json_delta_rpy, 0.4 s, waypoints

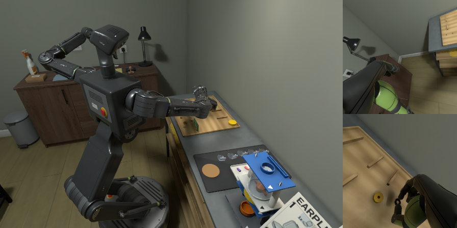R 652 -176 41, 0 -1 -100, 89 -46 0, 7, tips 17 28 107, 19 55 108, 6 44 67, -10 41 60, -22 40 54. L 314 484 384, 0 0 -100, -100 0 0, 96, tips 15 12 123, 21 -106 124, 4 -106 125, -13 -107 122, -28 -104 102. Base. Camera -415 -793 815, 61 57 -55, 67 -74 -3

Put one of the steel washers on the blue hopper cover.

{"right": {"position": {"x": -82.1, "y": -94.8, "z": 70.7}, "rotation": {"roll": 0.0, "pitch": 0.1, "yaw": -0.1}, "grip": 0.04, "thumb": {"thumb_x": -1.0, "thumb_y": 2.0, "thumb_z": -1.0}, "index": {"index_x": 0.5, "index_y": -3.4, "index_z": -1.7}, "middle": {"middle_x": 0.0, "middle_y": 0.0, "middle_z": 0.6}, "ring": {"ring_x": 0.0, "ring_y": 0.0, "ring_z": 0.1}, "little": {"little_x": 0.5, "little_y": -0.1, "little_z": -0.8}}, "left": {"position": {"x": -0.3, "y": -0.5, "z": 0.3}, "rotation": {"roll": 0.1, "pitch": -0.1, "yaw": 0.0}}}
